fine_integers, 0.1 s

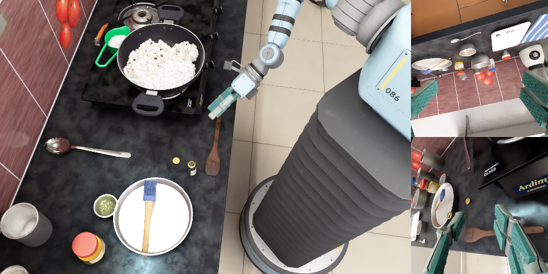R 255 -380 109, 78 -6 -62, -57 -48 -67, 48. L 528 237 224, 61 -62 -50, 78 59 21, 120. Camera 662 38 999, -32 -36 -88, -79 61 4
25493,-38023,10945,-21401,13176,-10879,4846,52750,23732,22351,10473,18295,-3275,12000

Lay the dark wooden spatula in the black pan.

25185,-38342,10930,-20779,15186,-10207,4849,52750,23750,22356,10472,18297,-3277,11998
